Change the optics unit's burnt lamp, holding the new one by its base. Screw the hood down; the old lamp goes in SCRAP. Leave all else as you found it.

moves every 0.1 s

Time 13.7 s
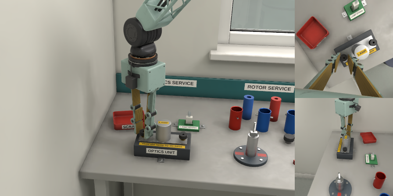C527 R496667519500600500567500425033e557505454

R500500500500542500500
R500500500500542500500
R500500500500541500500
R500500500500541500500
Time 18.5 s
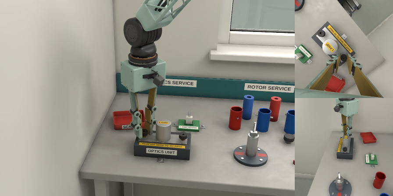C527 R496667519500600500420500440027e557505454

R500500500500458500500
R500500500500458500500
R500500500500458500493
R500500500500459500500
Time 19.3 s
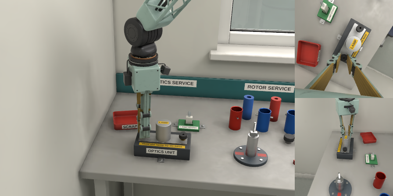C527 R496667519500600500528500404026e557505454

R500500500500458500500
R500500500500458500500
R500500500500464500510
R500500500500493500507
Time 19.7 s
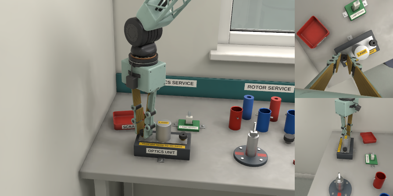C527 R496667519500600500576500436026e557505454

R500500500500523500500
R500500500500539500500
R500500500500542500500
R500500500500542500500
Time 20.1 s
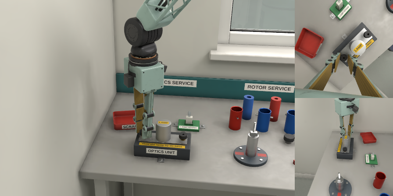C527 R496667519500600500541500409033e557505454

R500500500500542500500
R500500500500541500500
R500500500500541500500
R500500500500541500500
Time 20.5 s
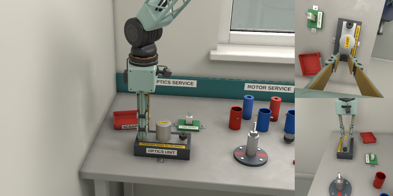C527 R496667519500600500482500402033e557505454

R500500500500541500500
R500500500500541500500
R500500500499541500500
R500500500499541500500
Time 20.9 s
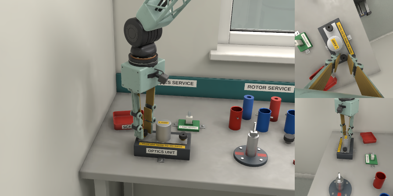C527 R496667519500600500429500430033e557505454

R500500500500541500500
R500500500500523500488
R500500500500491500500
R500500500500467500500
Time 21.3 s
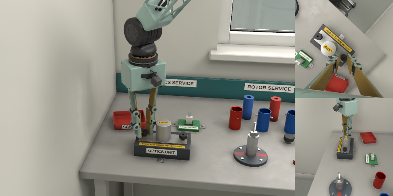C527 R496667519500600500412500453027e557505454

R500500500500459500500
R500500500500458500500
R500500500500458500492
R500500500500459500500
